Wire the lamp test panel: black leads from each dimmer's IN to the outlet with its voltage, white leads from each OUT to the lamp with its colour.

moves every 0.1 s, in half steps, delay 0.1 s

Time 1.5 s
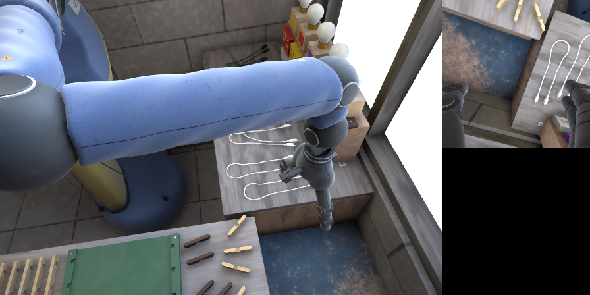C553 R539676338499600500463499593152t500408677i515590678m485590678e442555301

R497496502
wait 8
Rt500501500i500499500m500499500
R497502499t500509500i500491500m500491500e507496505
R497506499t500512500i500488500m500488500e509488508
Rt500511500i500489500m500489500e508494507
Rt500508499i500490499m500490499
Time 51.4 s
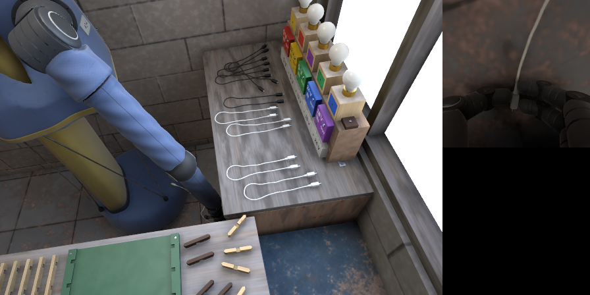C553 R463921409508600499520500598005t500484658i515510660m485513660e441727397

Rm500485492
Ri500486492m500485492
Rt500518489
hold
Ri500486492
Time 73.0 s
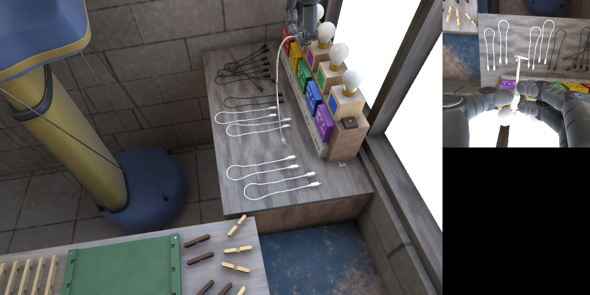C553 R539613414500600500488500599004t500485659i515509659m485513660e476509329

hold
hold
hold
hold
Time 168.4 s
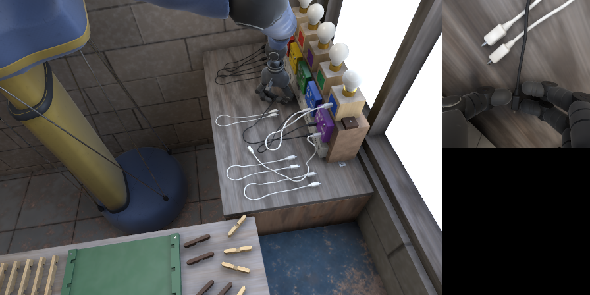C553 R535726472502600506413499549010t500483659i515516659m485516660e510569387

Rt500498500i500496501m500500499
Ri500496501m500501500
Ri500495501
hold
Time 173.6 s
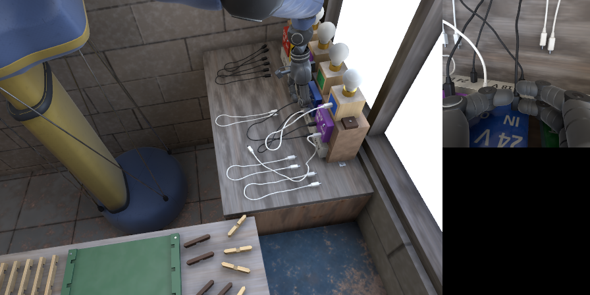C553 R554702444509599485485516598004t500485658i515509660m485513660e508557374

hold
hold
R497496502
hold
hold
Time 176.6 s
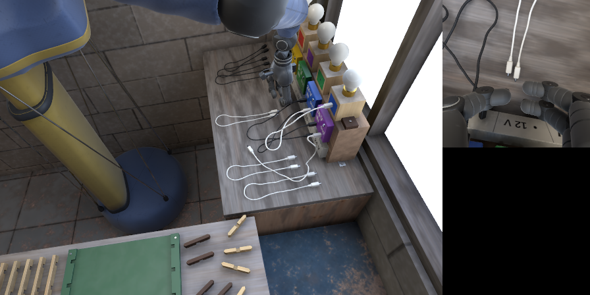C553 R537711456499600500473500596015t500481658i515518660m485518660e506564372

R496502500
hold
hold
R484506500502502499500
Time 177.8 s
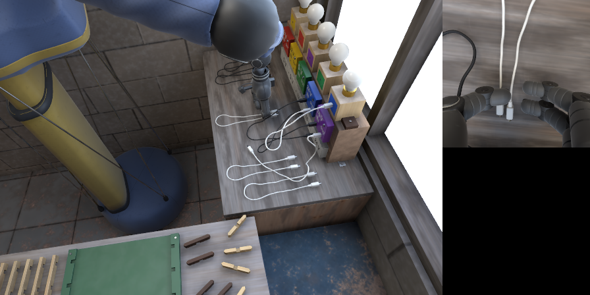C553 R521724455505600501482500598015t500481658i515518660m485518660e503573368

R497514502
R496506509
R496500521
R496496533
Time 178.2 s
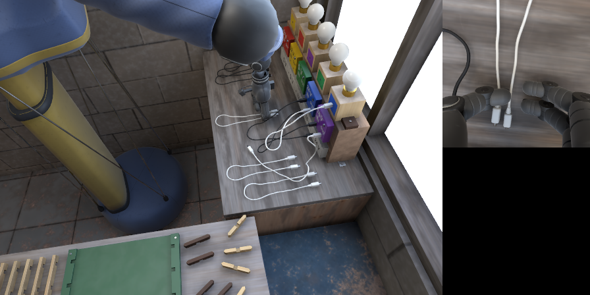C553 R521726456504600501482500598015t500481658i515518660m485518660e503574369

R497496539t500500501
R498498540500504500500
R499498538500508500500e510506533
R498498533500506500500t500501500
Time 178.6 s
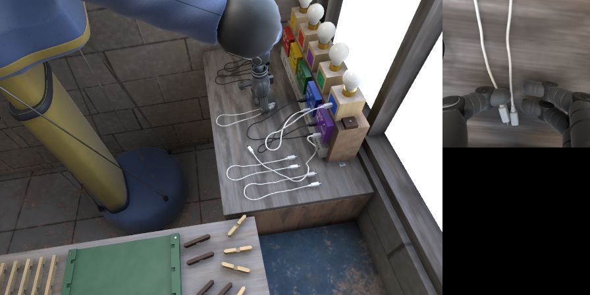C553 R521726465504600501485500599015t500481659i515518660m485518660e505576377

R501496525499506498500
R499498514
hold
hold
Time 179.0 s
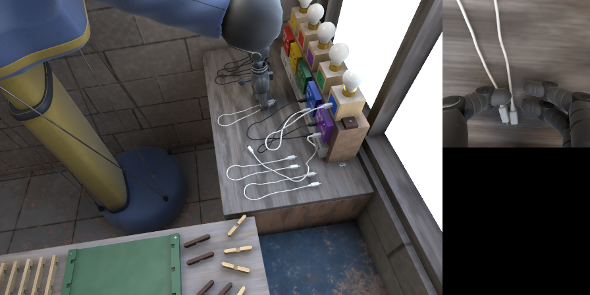C553 R521726469505600500487500599014t500481659i515518660m485518660e506576380

hold
hold
R498496497508500502500
R497494495517500502500
R497494490524498502500t500499500
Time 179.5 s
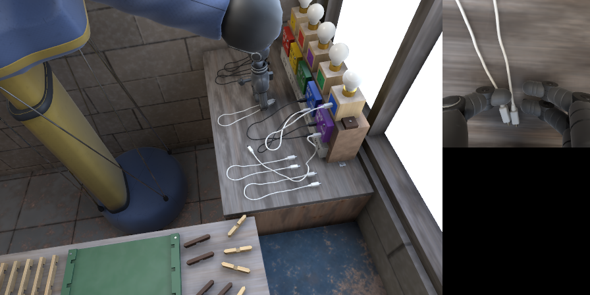C553 R521726468504600502487498599014t500482659i515518660m485518660e505577378

R497494490527498503500
R498494492524500502500t500499500
R498494492520500502500
R498496489513500502500
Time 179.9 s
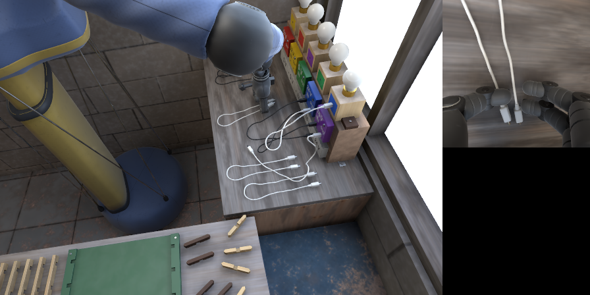C553 R521725467502598521487480597014t500482658i515518660m485518660e498577361

R501498481
R503498473
R503498468t500498501e491490475
R503498466
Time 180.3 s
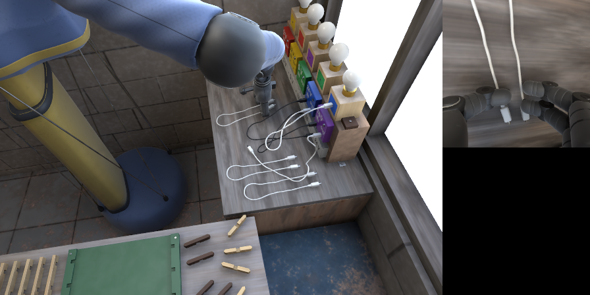C553 R521725462502597525487476596014t500482658i515518660m485518660e496576356

R506496466496498500500
R511490475487494501500
R518482487478492501500
R525478495471490503500
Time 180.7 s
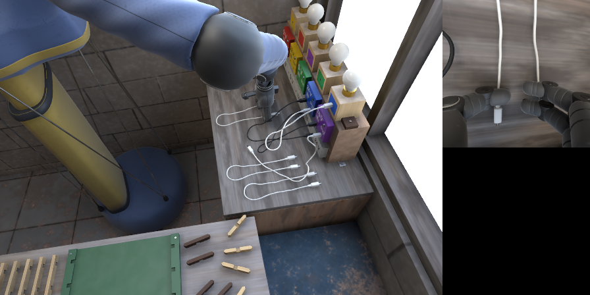C553 R523724456501598521485479597015t500480659i515518660m485518660e496574355

R528476496470490501500t500501500
R531472498477490500500
R531472498486490499500e522476543
R530474499493492500500
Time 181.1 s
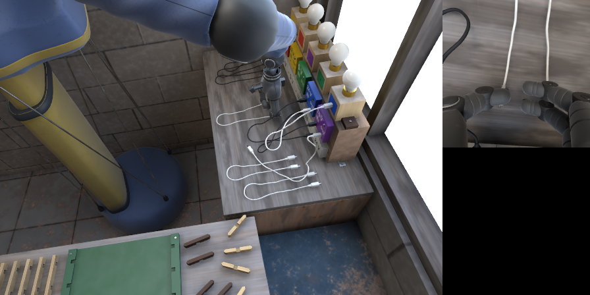C553 R529720454499600503478497598015t500481659i515518660m485518660e503570367

R522482501497494499500
R513488502
R504494502500498500500
hold
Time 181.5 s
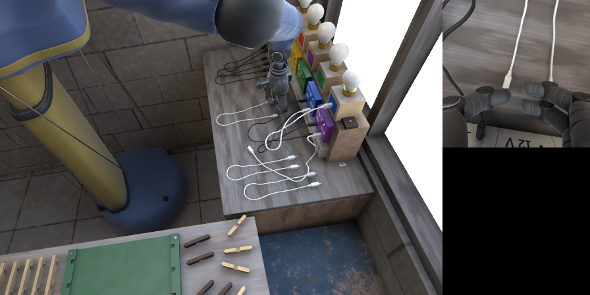C553 R534717454500600501474499597014t500481659i515518660m485518660e505567370

hold
hold
hold
R491504492500508496500t500497500i500503500m500503500
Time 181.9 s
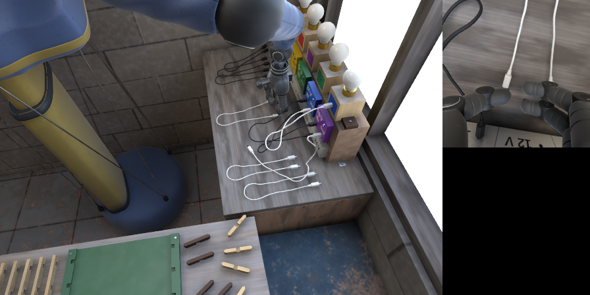C553 R534717454499600501474499596014t500481659i515518660m485518660e505567370

R485510481500518493500t500496500
R482518476502524492500t500496500i500502500
R484524477501524490500
R488530484500516493500t500498499
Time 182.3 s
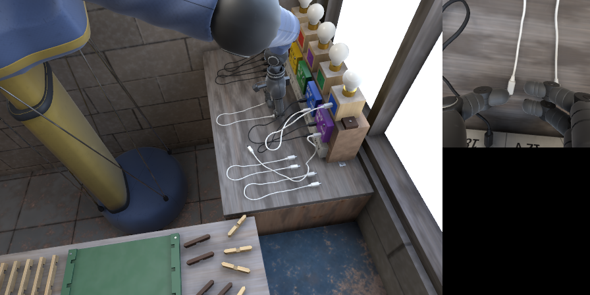C553 R532720450504600501487500599021t500477659i515520660m485520660e502570365

R494528494t500500499
R497522499t500501500
R497516502
hold
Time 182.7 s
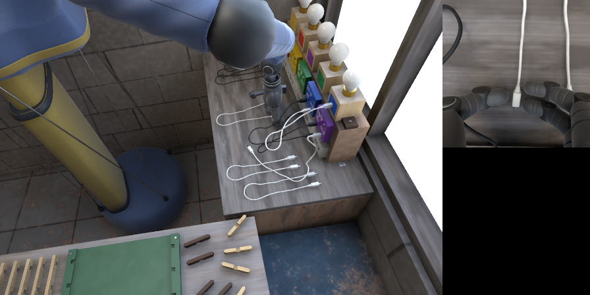C553 R531725449506600501491500600021t500477658i515520660m485521660e501573365

hold
Ri500501501
hold
Rt500504500i500497501m500496500
Rt500505500i500496501m500495500
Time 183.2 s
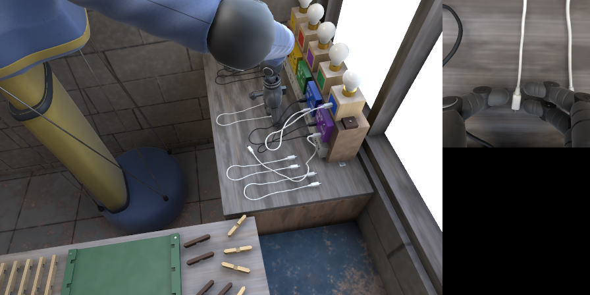C553 R531726449506600501491500600020t500478659i515520659m485521660e501574365

Rt500505500i500496501m500495500
R498500501t500504500i500496501m500495500
Rt500503500i500496501m500495500
Rt500498500i500496501m500498500
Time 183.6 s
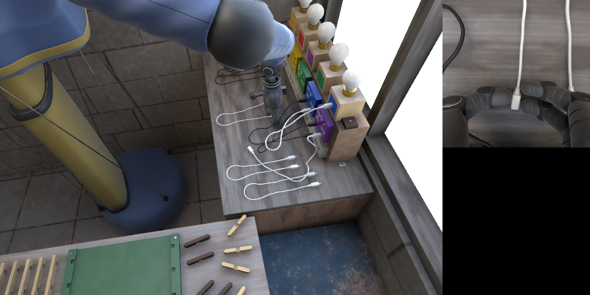C553 R531726449506600501491500600010t500483659i515516659m485516660e501574365

Ri500496501m500501500
Ri500495501
hold
Ri500496501
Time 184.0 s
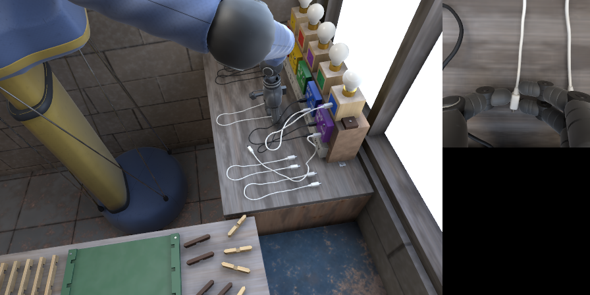C553 R531726449506600501491500600009t500481659i515511660m485515660e501574365

Rt500504498i500498499m500497498
Rt500511494i500494496m500491495
Rt500517491i500489493m500486493
Rt500517490i500487492m500485492
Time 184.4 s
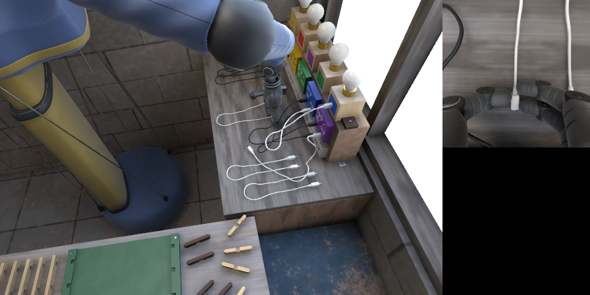C553 R531727449506600501491500600006t500484657i515509659m485514659e501574365

Rt500517490i500487493
R497498502
Rt500517490
hold
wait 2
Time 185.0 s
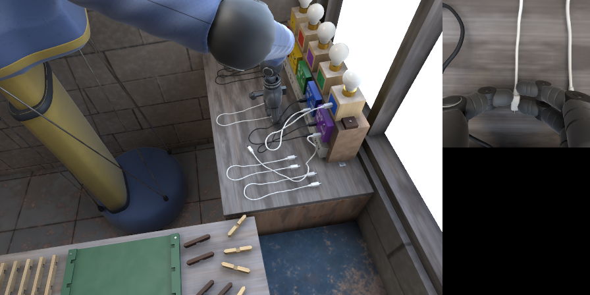C553 R531727449506600501491500600004t500484658i515509659m485513659e501574365

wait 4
R498488504
R496474505e504488502
R495450507500498500500e504472495
R494428513e504462491
R496408521499496503500e506456494
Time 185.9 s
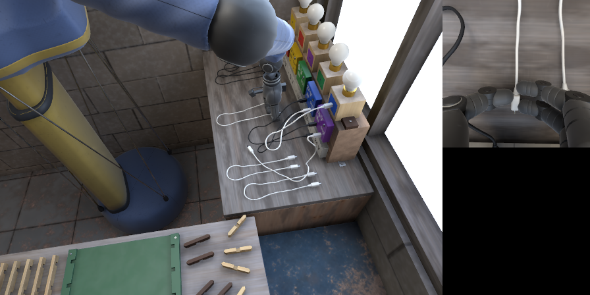C553 R531720450506600501490500600004t500485658i515509659m485513659e502568364

R504400530499494503500e510454506
R525416536499494503500
R547444538499494503500
R561476530
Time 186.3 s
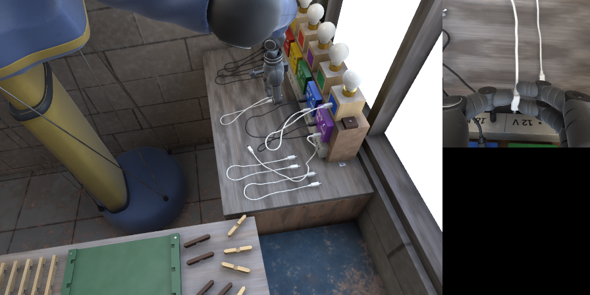C553 R534702456505600501486499599004t500485658i515509659m485513659e504560366

R561500518
R544506509
R525502504e507502521
R508498502
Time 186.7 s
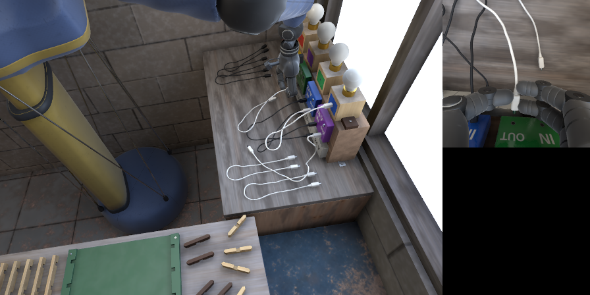C553 R546702459504600501486500599004t500485658i515509659m485513659e506560372

hold
hold
hold
hold
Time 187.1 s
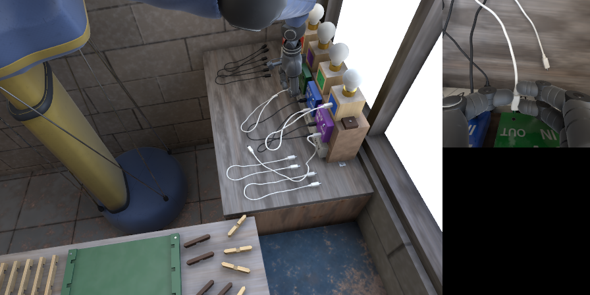C553 R547701459504600501486499599004t500485658i515509659m485513659e507560372

hold
hold
hold
hold
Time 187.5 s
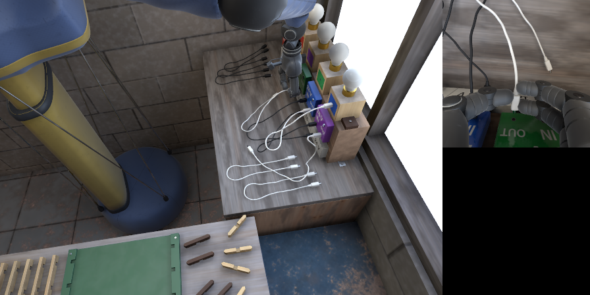C553 R547702459504600501486499599004t500485658i515509659m485513659e507560372

hold
hold
hold
hold
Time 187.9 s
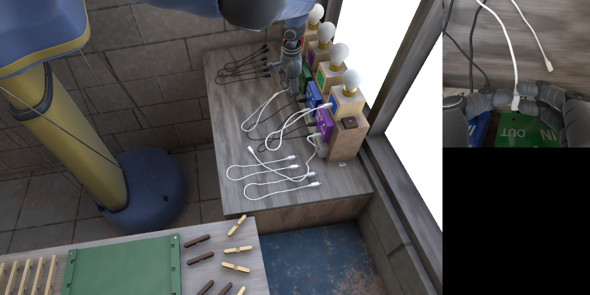C553 R547702459505600501486499599004t500485658i515509659m485513659e507560372

R500496500
R504496500501502497500
R507498500500502496500
R508498502500502496500
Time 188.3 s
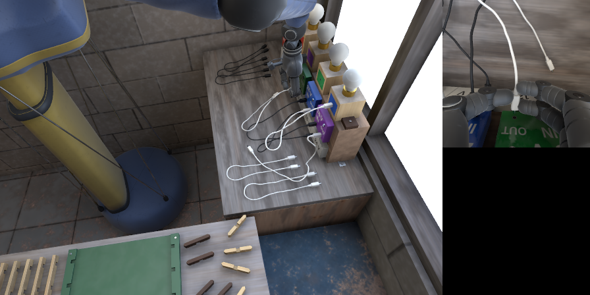C553 R548702459506600501486500599004t500485658i515509659m485513659e506560372

R509496504
R508496502
R508496502
R510498501
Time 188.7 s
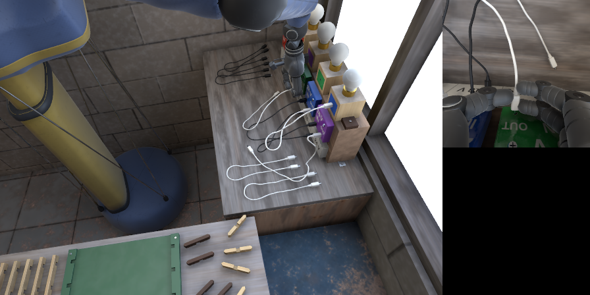C553 R550702460507600501487500599004t500485658i515509659m485513659e507560373

R511496503
R513494502
R514494501
R515496503t500517489i500486492m500484492
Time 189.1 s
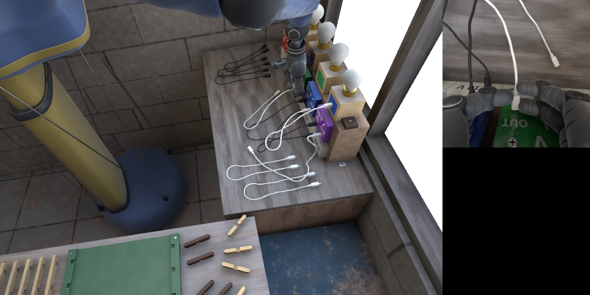C553 R551702460507600501487500599004t500485658i515509659m485514660e507560374

R515496503
R513494502
hold
hold
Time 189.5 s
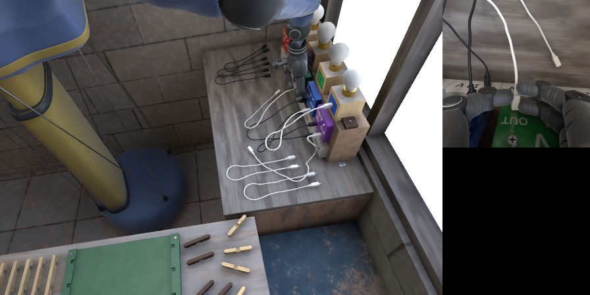C553 R552702460507600501486500599004t500485658i515509659m485514660e507561374

hold
hold
R498498501500500500500
hold
hold
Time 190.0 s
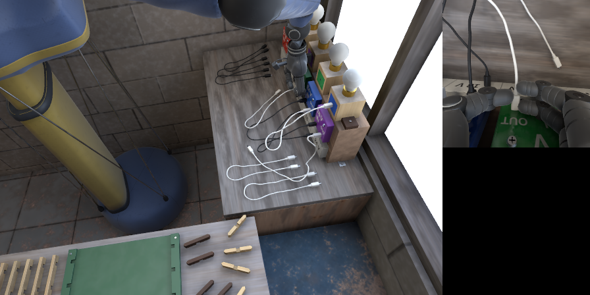C553 R552702460507600501485500599004t500485658i515509659m485513660e507561374

hold
R497496502500500500500
hold
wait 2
Rm500485492
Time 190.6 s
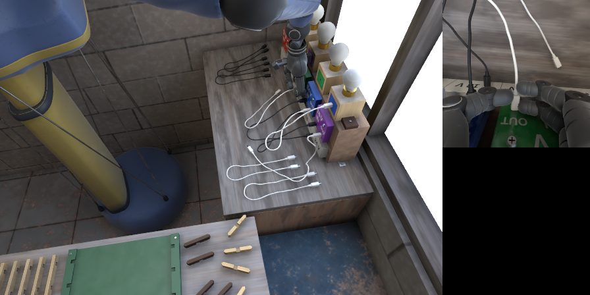C553 R552702460507600501485500599004t500485658i515509659m485513660e507561374

Rt500512493i500491495m500490495
Rt500503498i500501499m500498498
Rt500497500i500508501m500504500
Rt500496501i500509501m500505501
Rt500496500i500509501m500505500
Rt500497501i500504501
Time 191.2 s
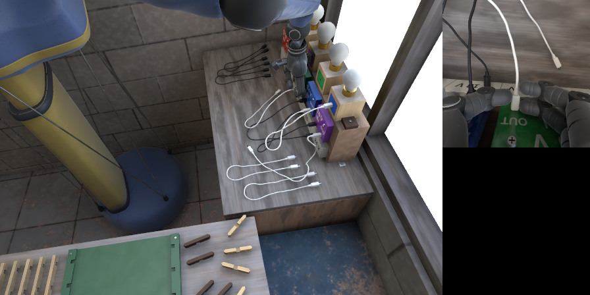C553 R552702460507600501485500599011t500482658i515515660m485516660e507561374

Rt500499500i500501500
Ri500499500m500500501
R503496501500502500500t500501500
R506494499m500499500
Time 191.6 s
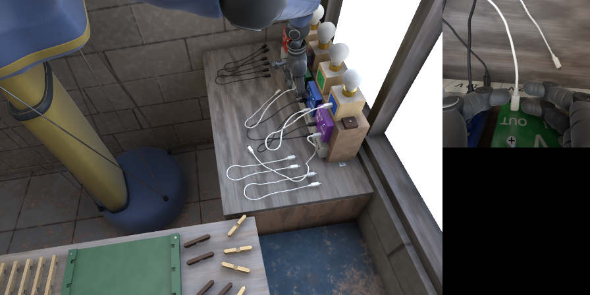C553 R552702460507600501486500599017t500480659i515519660m485519660e507561374

R502492499500502500500
R496488500
R486480504500500500500m500498499
R474474508498494501500
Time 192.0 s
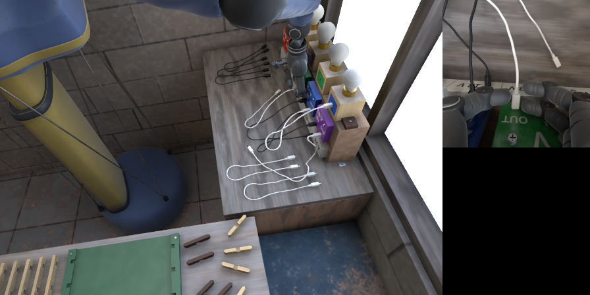C553 R552701460507600501486500599016t500481659i515518660m485519660e507560373

R457476525494480501500
R445484545491464501500
R448506567487452501500e523500577
R456528576485444502500e528504604
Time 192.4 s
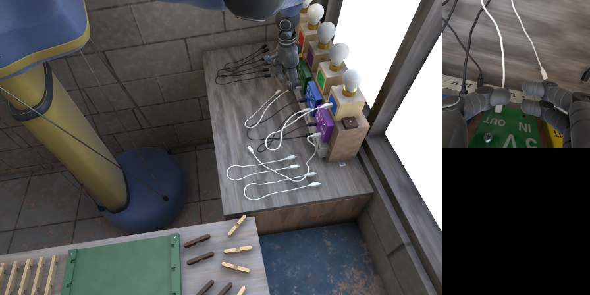C553 R542698469507600497463505593015t500481659i515518660m485518660e510558381

R468548576484444500500
R478554566487448498500
R485546546490460499500
R492530523495474499500
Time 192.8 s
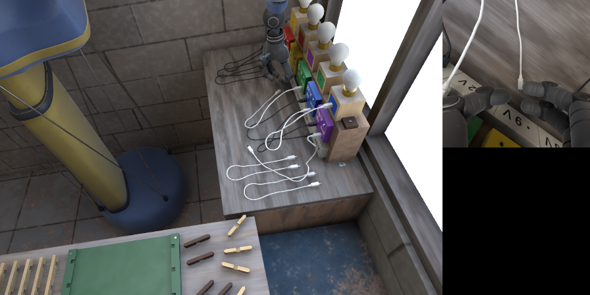C553 R537708481509599491433513574015t500481659i515518660m485518660e513561399

R494516510497486499500
R497504502499496498500
hold
hold
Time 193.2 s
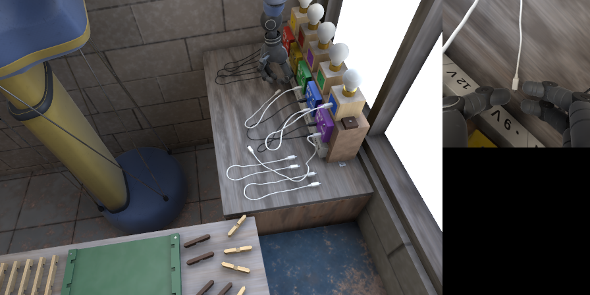C553 R537711483510599490427515567015t500481659i515518660m485518660e514563405

R498512497508502502500t500497500i500502500m500503500
R501528490515506505500
R502542483520508507500t500498500i500502500
R503546485523508508500m500501500
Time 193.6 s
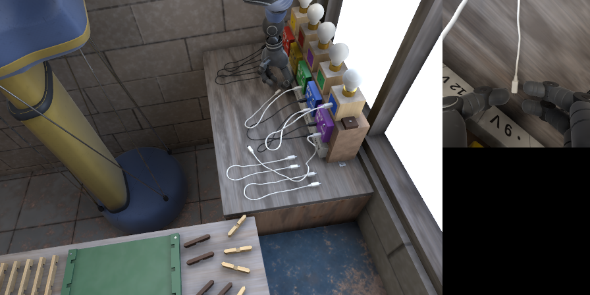C553 R538716482508600496429508570019t500478659i515520660m485520660e513566400

R500544488516506504500
R498534497
R498522504
R497516502
